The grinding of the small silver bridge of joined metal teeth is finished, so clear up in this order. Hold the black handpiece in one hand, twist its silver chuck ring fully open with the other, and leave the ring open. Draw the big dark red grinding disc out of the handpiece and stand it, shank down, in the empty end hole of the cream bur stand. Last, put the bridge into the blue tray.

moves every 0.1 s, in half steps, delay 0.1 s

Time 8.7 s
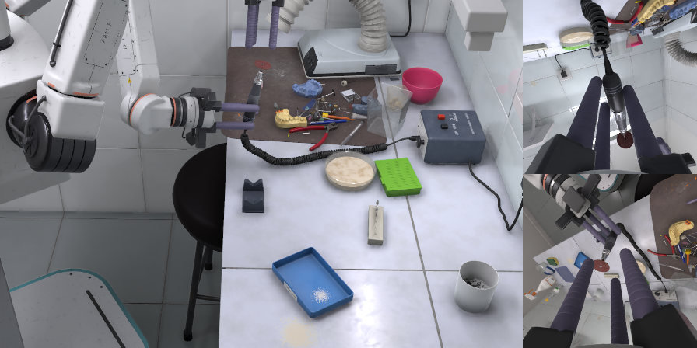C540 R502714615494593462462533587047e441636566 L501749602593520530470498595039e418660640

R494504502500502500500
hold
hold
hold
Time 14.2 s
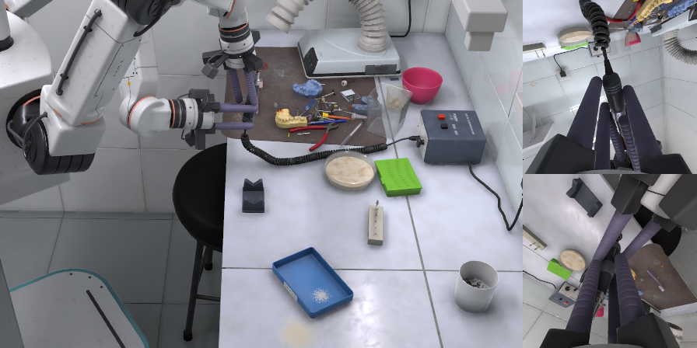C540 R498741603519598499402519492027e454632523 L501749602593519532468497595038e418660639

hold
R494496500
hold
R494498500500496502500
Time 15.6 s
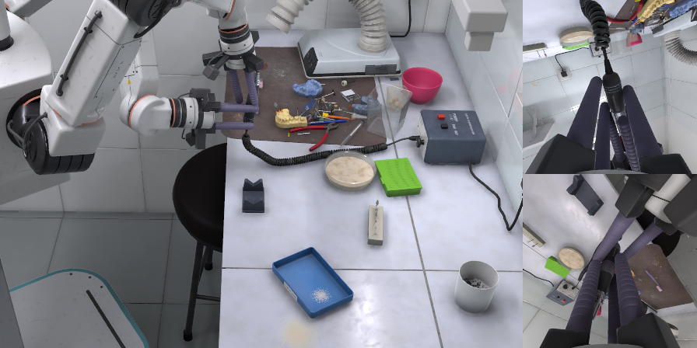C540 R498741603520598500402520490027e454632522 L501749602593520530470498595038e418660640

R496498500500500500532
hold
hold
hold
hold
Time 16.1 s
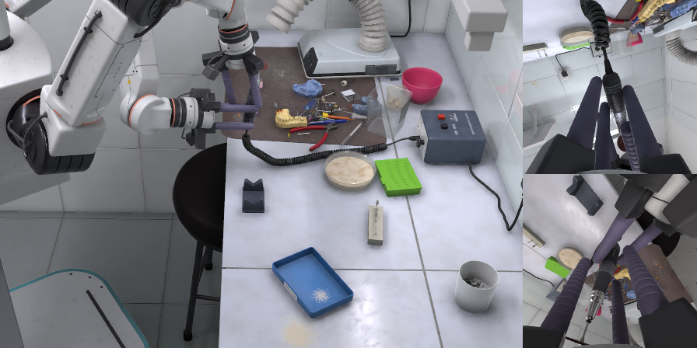C540 R498741603520598500402520490059e454632522 L501749602593520530470498595038e418660640

R498492500500498504500
R498484500500494508500
R502474502500496516500
R508462502498500522500
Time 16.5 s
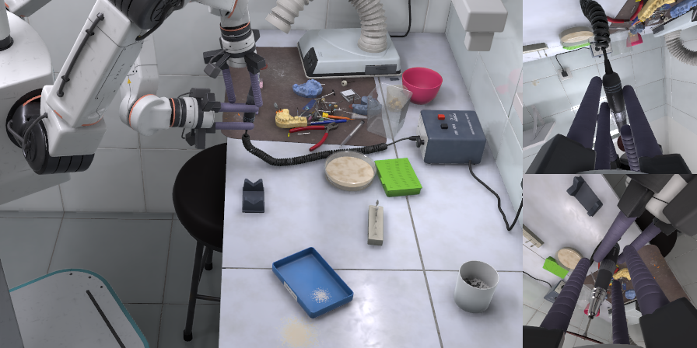C540 R498740603517599500402517488060e456633520 L501749602593520530470498595038e418660640

R512454502498500526500
R510448504496500528500
R510448504496500528500
R510452504498500526500
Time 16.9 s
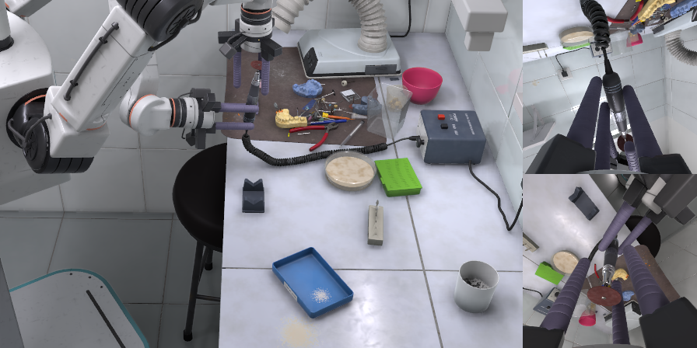C540 R501730604497600498401497488060e462637520 L501750602593520530470498595038e418660640

R508462502498500520500
R504474500498500512500
R498488500498500506500
R496494500
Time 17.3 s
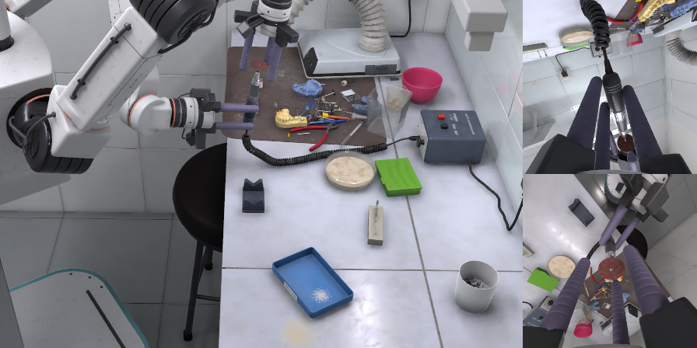C540 R503722604482598496402482488060e466639523 L501750602593520530470498595038e418660640

hold
hold
R494498500500500500486
R490496498500500500472
hold
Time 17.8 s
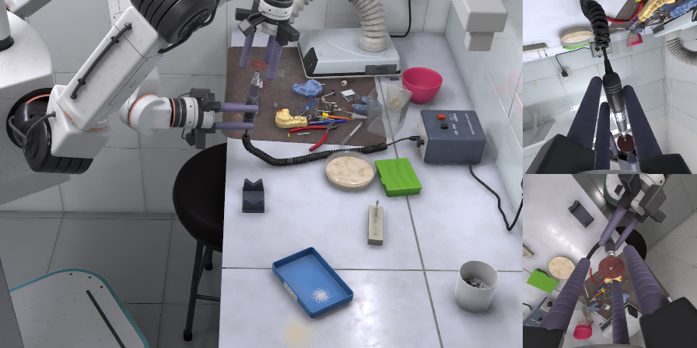C540 R503722604481598496403480488060e466639523 L501749602593520530470498595038e418660640

hold
hold
hold
R496500500500500500493
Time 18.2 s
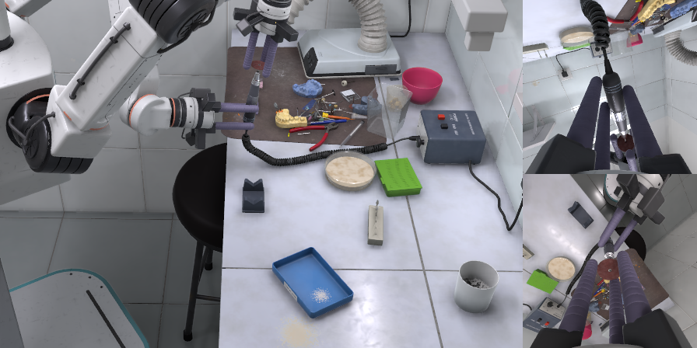C540 R502722604481598496403480488036e466639522 L501750602593520530470498595038e418660640

R496498500500500500504
R496498500
hold
hold
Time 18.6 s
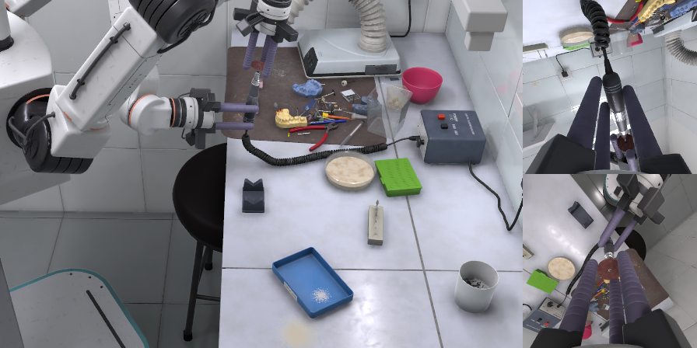C540 R502722604481598496403480488036e466639522 L501750602593520530470498595038e418660640

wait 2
R498494500
R498490500
R498482502 L496498500500500498500
R500476502 L496498500
R500470502
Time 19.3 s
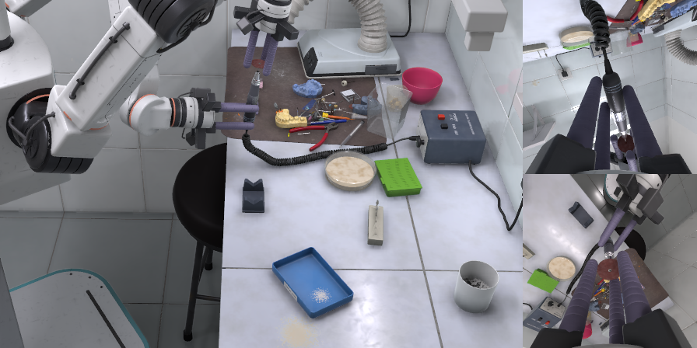C540 R502720604481598496403481488036e466639523 L501749602593520530470498595038e418660640

R502470500500502500500
R508470494500506500500e502502498
R518470484500510498500
R536480466498520498500 L498498504498498502500e502506514
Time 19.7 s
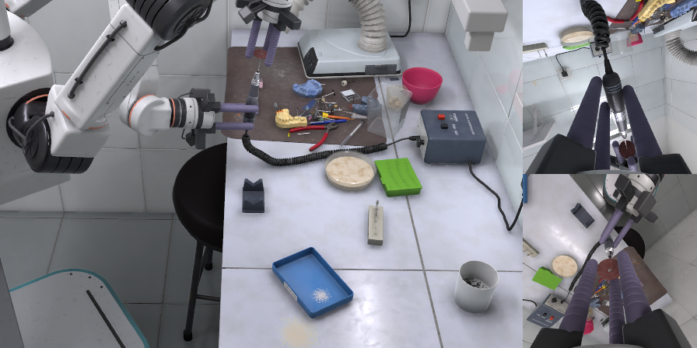C540 R504714603481598496402480490036e465638522 L501749602594520530470498595038e418660640

R551492451498528496500 L500500508496496504500e504514528
R561508443498532496500 L506504516488490508500e502512534
R563522437498536496500 L508506522484486514500e496506534
R563532437496536496500 L508506526480484516500
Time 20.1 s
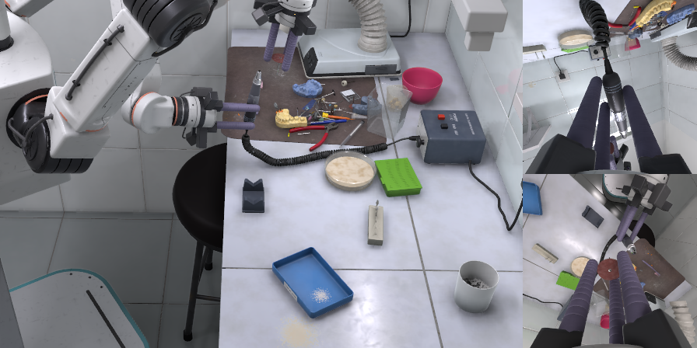C540 R515712594482598499402482509036e465639518 L502750604591524532466502594038e418662645

R561536437496534496500 L508508528478482518500
R561540439498534494500 L510510530476480520500
R561544439498536494500 L510512530476480520500
R559546439496536496500e524522484 L508510528478482518500
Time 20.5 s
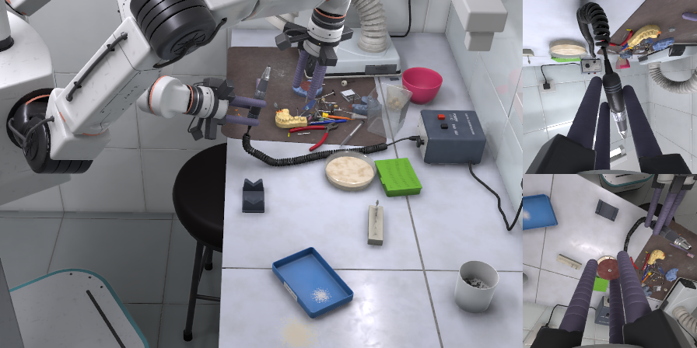C540 R530721580485599502408485536036e468641512 L504753610582543539452512587038e416663652

R557548441496534496500 L508512528478482518500
R557550443498534494500 L508514526478480518500e502522534
R555554445498536494500 L506514526478480518500
R553556447498536494500 L506516526476482520500
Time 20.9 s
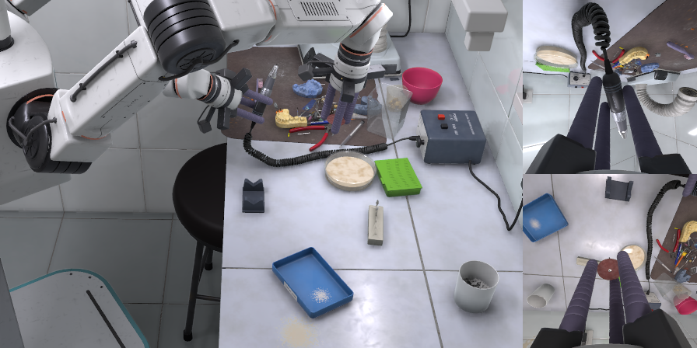C540 R544732566488599504421488560036e472646509 L507756616568561541438519576038e415666659

R553558447498534494500 L506516524476482520500
R551564449498534494500 L504518522478480518500
R547568453496536496500 L504520520478480518500e508534520
R543572457496536496500 L504522518478482518500
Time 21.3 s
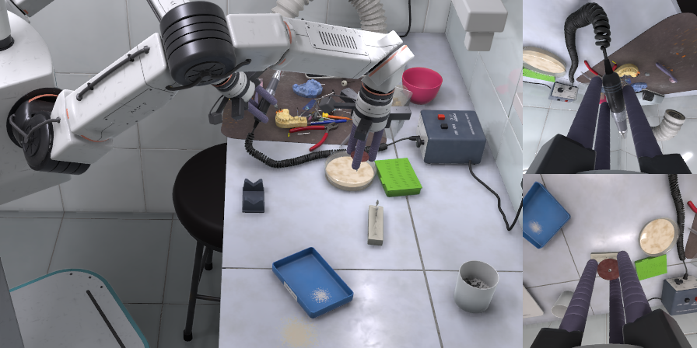C540 R557747555492600505440491580036e478651508 L508761622552577537424521562038e415670665

R538572464498532494500 L504522520478482518500
R526566472500524494500 L502522516478482518500
R516560478500516496500 L500524512476480520500
R506550486498508498500e524530500 L500526512476480520500e516544510
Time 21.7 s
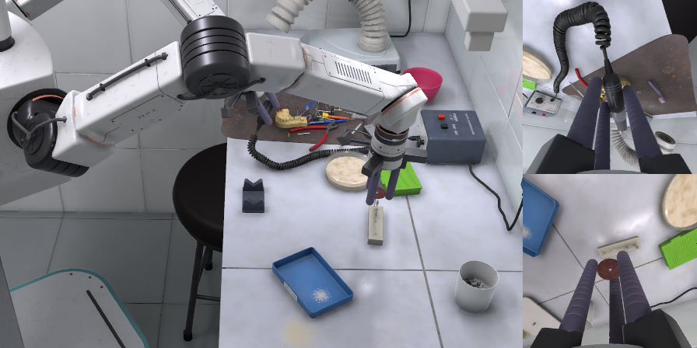C540 R566763546496600505461494592036e484658510 L510767626535589528414519546038e417677669

R500542490e520526498 L500528510478482518500e516548510
R498528494 L498528508478482518500e516546506
R496516496 L496528504478480518500e514544502
L496528502478480518500
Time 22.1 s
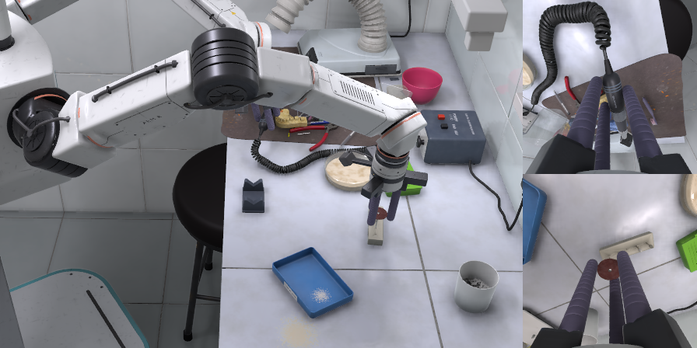C540 R567773544497600504464495593036e487663510 L510774628518597514405513529038e419686671

R496498500 L496528500478482518500
L494528500482484516500
L494528498486488512500
L496526498490492506500
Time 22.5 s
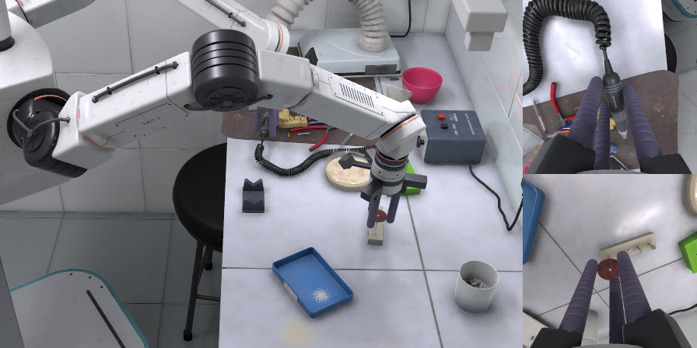C540 R567774543497600504464495593036e487663510 L510781628503600499401503514038e422694672

L496522500496496502500e508532500
L496516500e508522496
L498508500500500500518
L498502500
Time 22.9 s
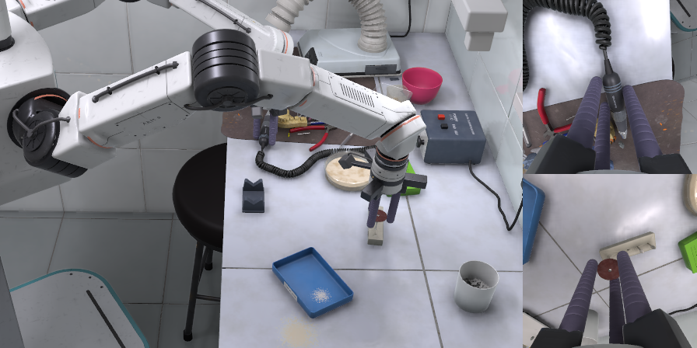C540 R567774543497600504464495593036e487663510 L510787628500600494401501510038e423699672

hold
hold
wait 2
R498500498
R498504498
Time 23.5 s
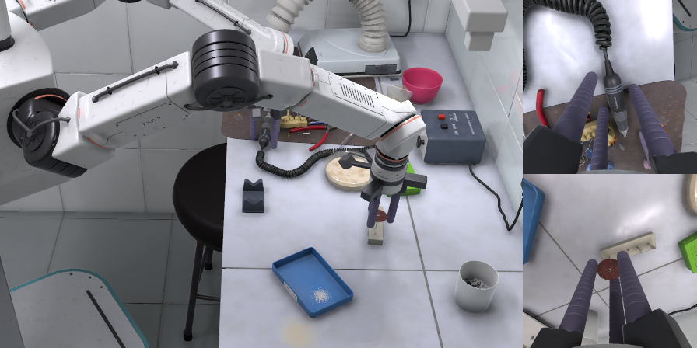C540 R567774543497600504464495593036e487663510 L510787628500600494401500510056e423699672

R498506498
R500506498
R500508498
R498508498
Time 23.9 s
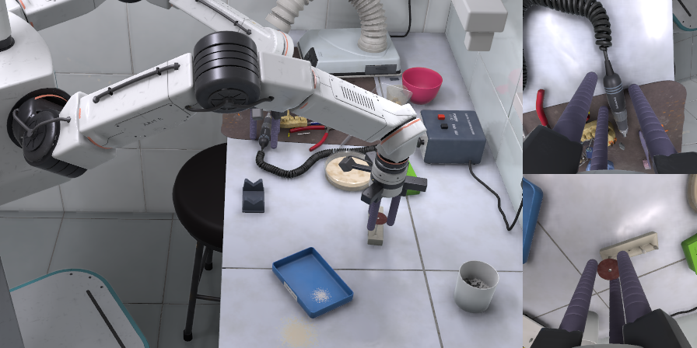C540 R568776543497600504464495593036e488664510 L510787628500600494401500510056e423699672

R496508500
R496508500
R498508500
R498508500
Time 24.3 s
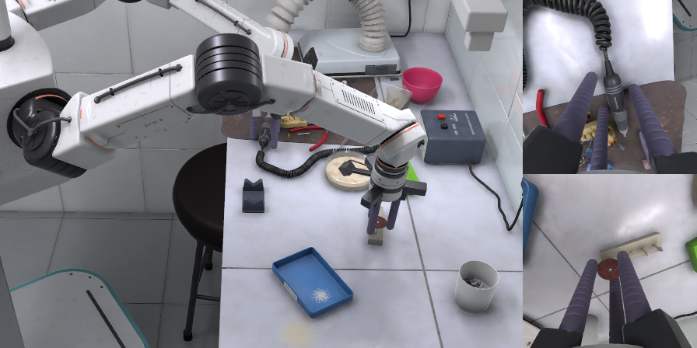C540 R568779543497600504464495593036e489665510 L510787628500600494401500510056e423699672

R498506500
R496502500
hold
hold
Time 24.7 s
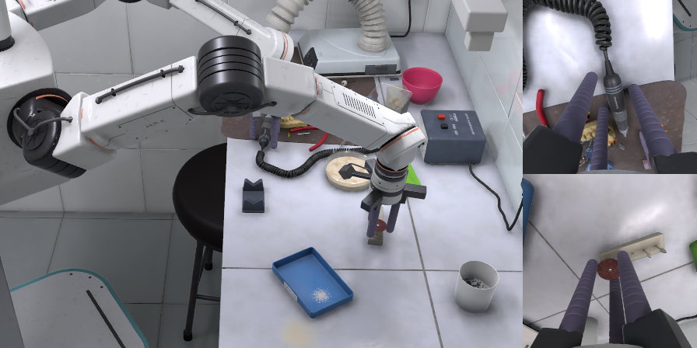C540 R568781543497600504464495593036e489666510 L510787628500600494401500510056e423699672

R498496500502500500513
hold
hold
hold
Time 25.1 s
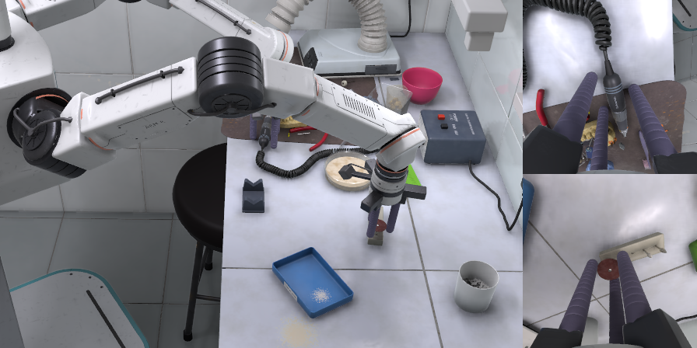C540 R568780543497600505464494593037e489666510 L510787628500600494401500510056e423699672

hold
hold
hold
R496488500 L498488502
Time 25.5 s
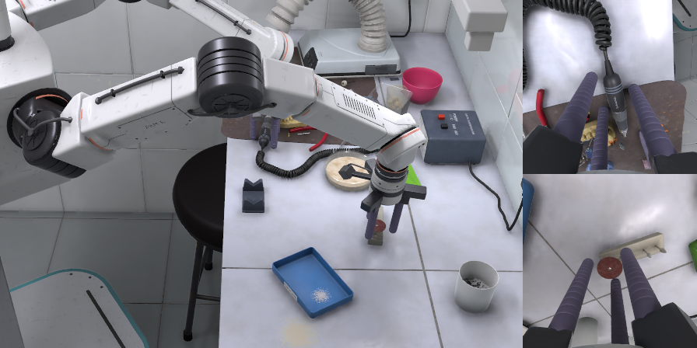C540 R568780543497600505464494593049e489666510 L510787628500600494401500510056e423699672

R496476502 L498476502
R494456512 L494456504
R488440524498496498500 L488438508e492476506
R477438550498492498500 L476424516e482468518
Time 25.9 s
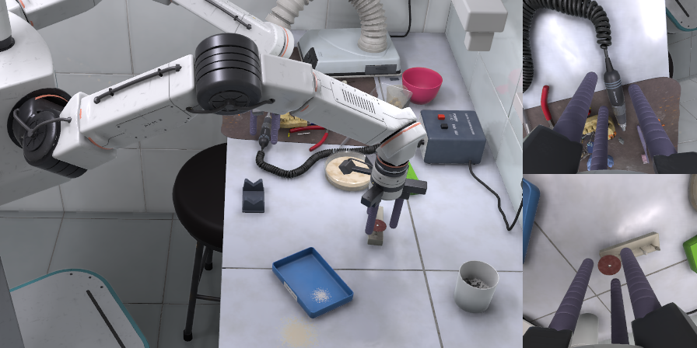C540 R567776543497600505464494593049e488664510 L510782628500600494401501510056e422696672

R469446574498490500500 L462418522e470456528
R465458588498490500500 L446426529e458454537
R461470594500490500500 L432438535e447456545
R459480597500490500500 L419448539e441464551
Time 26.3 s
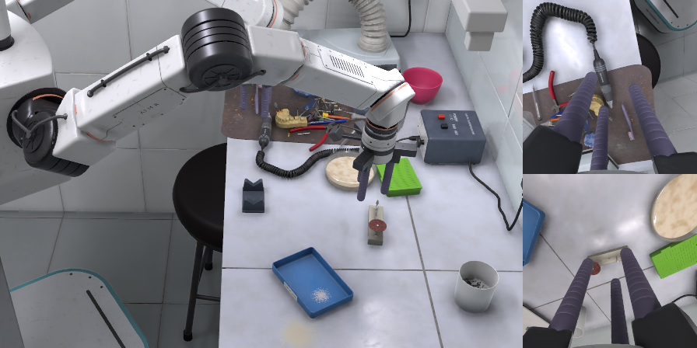C540 R562764558498600504457496590049e483656517 L502766632501600494401501510056e414686679

R459484599500490500500 L413458541e433472555
R457490599500490500500 L409468543e429478553
R459490597500488498500 L409476543e427482551
R461492598500488498500 L411482541e427488547
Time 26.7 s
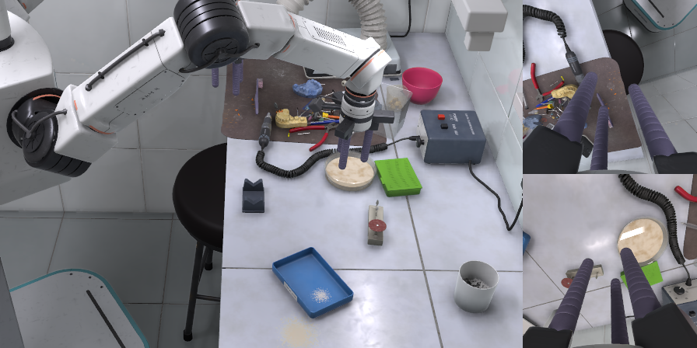C540 R552761580497600503450496587049e481653528 L483757641501600494401501510056e397678692

R461496600500490498500 L420486537e433494539
R459500599500490500500 L440492527e452500527
R461498600500490500500 L462496518
R461502600500490500500 L480498508
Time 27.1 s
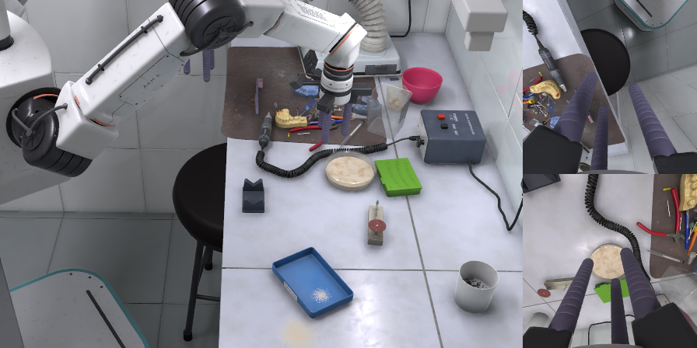C540 R543760602498600502443498582049e479652541 L467753649501600494401502510056e382675701

R461504598500490498500
R459506597500488498500
R459506597500488498500
R461510598500490498500
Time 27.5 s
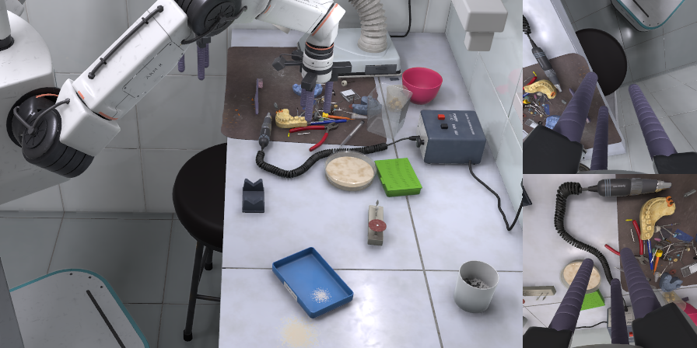C540 R534762624499600501436499577049e476655557 L464753650500600494401501510056e380675701

R461514598502490500500e497542564
R461518596502490500500e497548564
R463522594500490498500e493554568
R463530590500490498500
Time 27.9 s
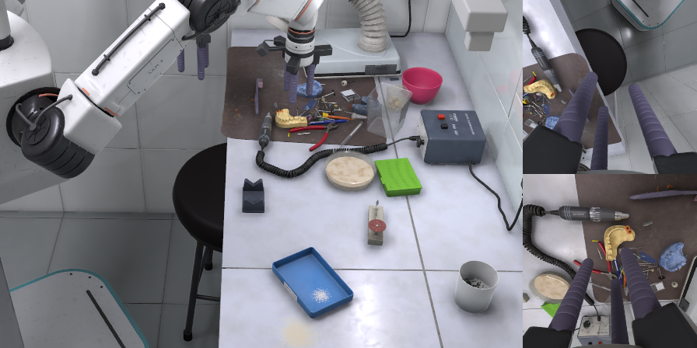C540 R525765646499600500431499572049e473663571 L464753650500600494401501510056e380675701

R467540582500490498500
R475550560500492498500
R484554538502494500500
R494540516502496500500
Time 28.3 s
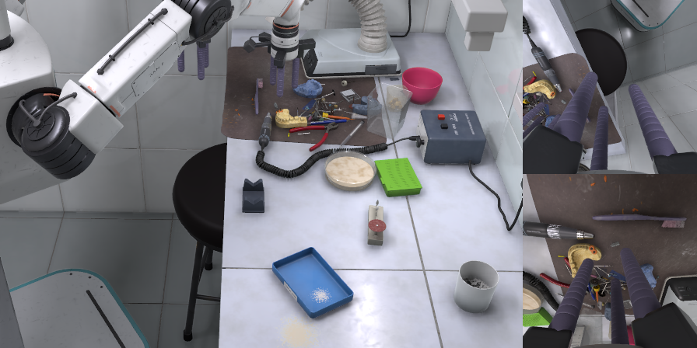C540 R518774664500600499425501567049e470675585 L464753650500600494401501510056e380675701

R498524502
R500510498
hold
hold
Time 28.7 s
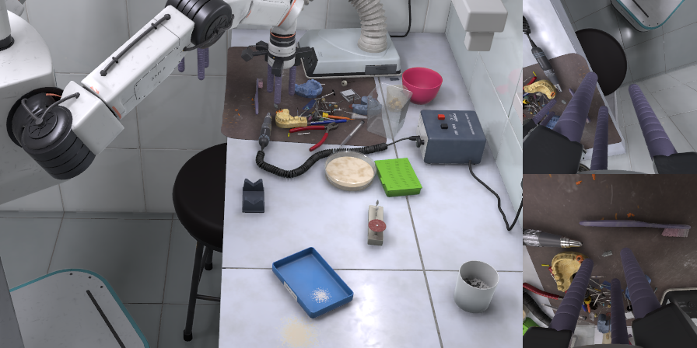C540 R517781667500600499424500565049e471680588 L464753650500600494401501510056e380675701

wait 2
R500498494
R500498492 L500500496
R500496494
L500498496
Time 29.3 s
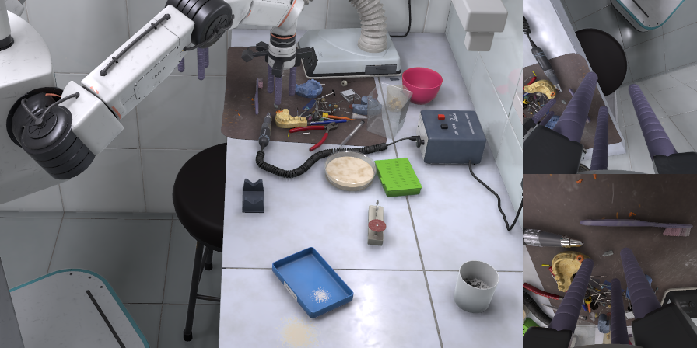C540 R517781666500600500424500565049e471680587 L464753650500600494401501510056e380675701

hold
hold
R498504498500500500495
R500510498500500500484
R500518498
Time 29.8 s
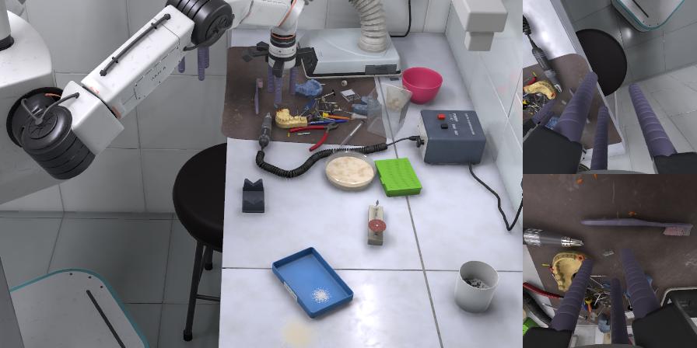C540 R517781666500600500424500565049e471680587 L465753649500600494401501510056e380675701

R500522498502498500481
R498520498
R498518498
R498514498
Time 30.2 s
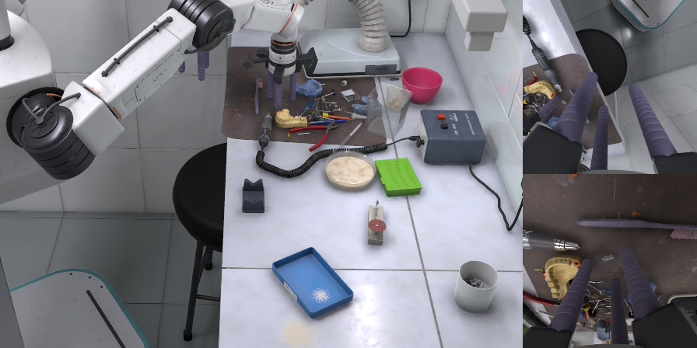C540 R518786666500600500424500565049e472682588 L465753649500600494401501510056e380675701

R500508498500500500494
R500500498
hold
R498500498500500500490
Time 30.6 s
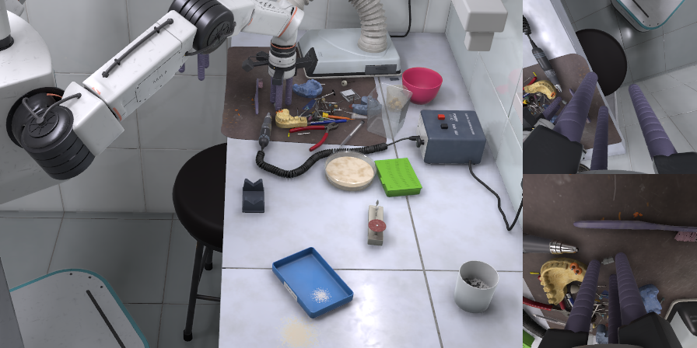C540 R518788666500600500424500565029e472684589 L464753649500600494401501510056e380675701

hold
hold
hold
R498500496500500500495
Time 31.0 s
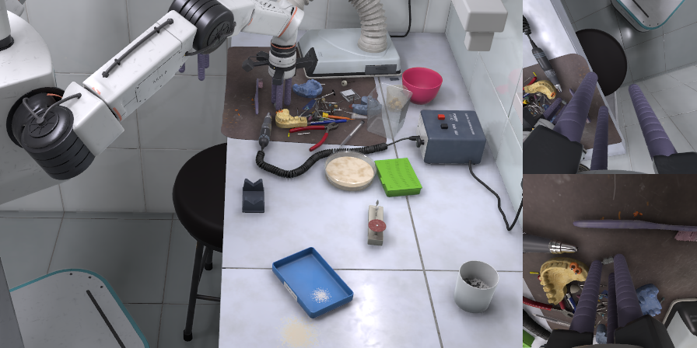C540 R518788666500600500424500565023e472684589 L465753649500600494401501510056e380675701

R498496496
R498490496
R498480498
R498474498
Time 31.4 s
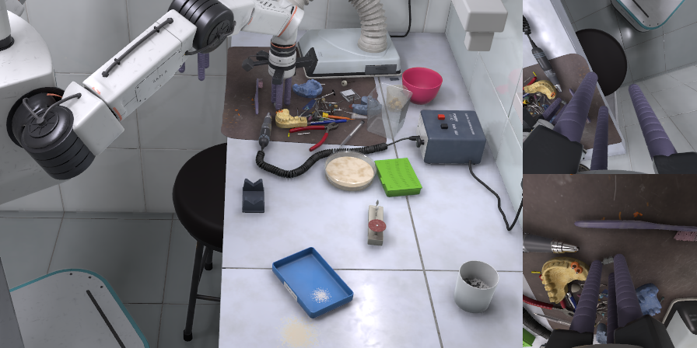C540 R518787666500600500424500565023e472683588 L465753649500600494401501510056e380675701

hold
R498494498
hold
hold
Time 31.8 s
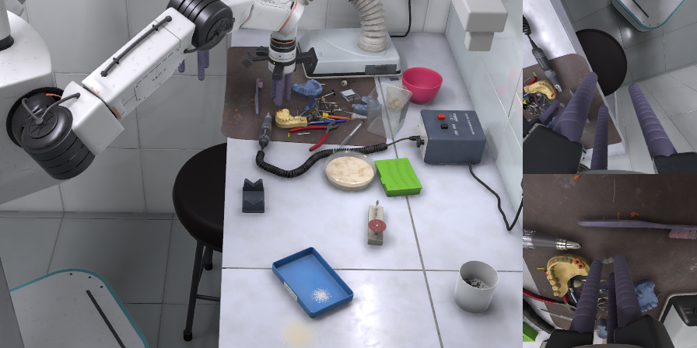C540 R517785666500600500424500565023e471682588 L465753649500600494401501510056e380675701

hold
hold
R500482494
R500464490
R500444476500502500500
